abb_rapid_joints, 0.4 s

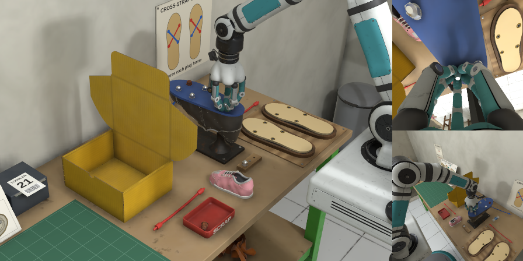R joints 2 25 106 0 50 167, 577 -14 1009, 0 0 -100, -98 -19 0, 13, tips 0 -14 146, 15 -5 147, 8 12 147, -9 11 146, -13 -4 147. Torso joints 722. Base. Camera -311 1224 1906, 52 -65 -55, -77 -64 3
MoveAbsJ [1.7,24.6,105.8,0.2,49.5,167.1], vmax, fine, tool0;
g_MoveTo 12.7;
Set_thumb [0.0,-14.4,145.9];
Set_index [14.6,-5.4,147.3];
Set_middle [8.1,12.5,147.3];
Set_ring [-8.6,10.8,146.4];
Set_little [-12.8,-4.5,147.0];
Set_torso [721.9];
Set_base [0.0,0.0,0.0];

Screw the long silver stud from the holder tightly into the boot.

MoveAbsJ [1.7,24.0,105.5,0.2,50.3,165.6], vmax, fine, tool0;
g_MoveTo 17.0;
Set_thumb [0.0,-16.0,146.0];
Set_index [17.1,-5.9,146.5];
Set_middle [10.0,14.6,146.3];
Set_ring [-9.1,12.1,145.9];
Set_little [-15.1,-5.4,146.1];
